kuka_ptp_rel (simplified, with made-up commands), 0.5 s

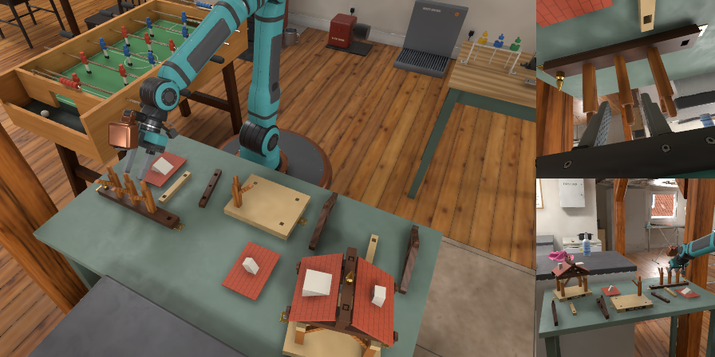R joints -11 -13 124 13 24 -17, 647 131 121, 68 22 -70, -31 95 0, 42. Camera 879 903 825, -49 -50 -71, -72 70 0

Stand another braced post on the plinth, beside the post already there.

PTP_REL {A1 -0.46, A2 3.39, A3 -0.26, A4 0.72, A5 -3.15, A6 -0.59}
